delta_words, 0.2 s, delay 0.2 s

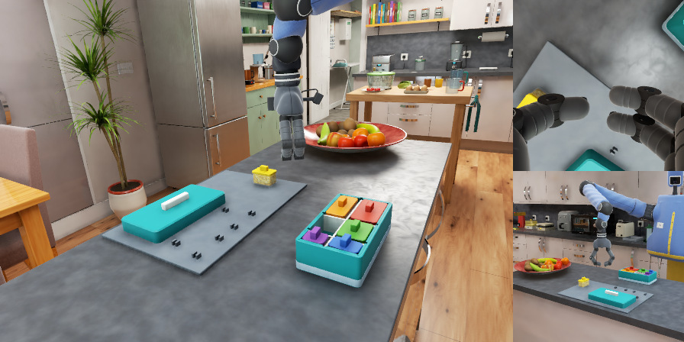R 70 264 816, 1 100 -2, 5 -2 -100, 18, tips 0 -21 158, 15 20 160, -15 20 160. Base. Camera 387, -2 34 94, 100 6 0

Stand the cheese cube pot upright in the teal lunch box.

R left 52 down 17 away 90 tipaway 1 cw 30 close 1t500500500i500500500m500500500 B500500500
